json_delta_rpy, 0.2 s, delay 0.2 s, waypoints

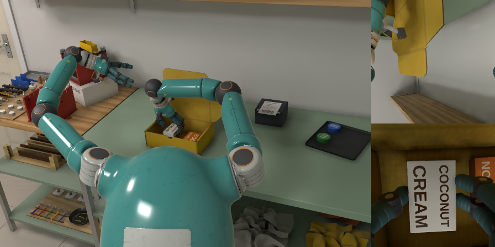R 558 66 51, 29 -20 -93, -35 -93 9, 45, tips 0 -32 145, 12 30 146, -12 29 146. L 620 239 271, 22 -86 -46, 98 20 9, 126, tips 0 75 145, 12 -74 146, -12 -73 146. Base. Camera -953 -219 942, 86 13 -49, 11 -99 -7

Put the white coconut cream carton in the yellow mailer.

{"right": {"position": {"x": 2.2, "y": -1.8, "z": -30.0}, "rotation": {"roll": 0.1, "pitch": -0.1, "yaw": 0.1}, "grip": 0.24, "thumb": {"thumb_x": 0.0, "thumb_y": 10.3, "thumb_z": -2.5}, "index": {"index_x": 0.0, "index_y": -7.7, "index_z": -1.7}, "middle": {"middle_x": 0.0, "middle_y": -6.8, "middle_z": -1.6}}, "left": {"position": {"x": -0.4, "y": 0.3, "z": 0.2}, "thumb": {"thumb_x": 0.0, "thumb_y": -0.1, "thumb_z": 0.1}, "index": {"index_x": 0.0, "index_y": -0.3, "index_z": -0.3}, "middle": {"middle_x": 0.0, "middle_y": -0.4, "middle_z": -0.1}}, "base": {"forward": 0.0, "left": -0.2, "turn_left": 0.0}}
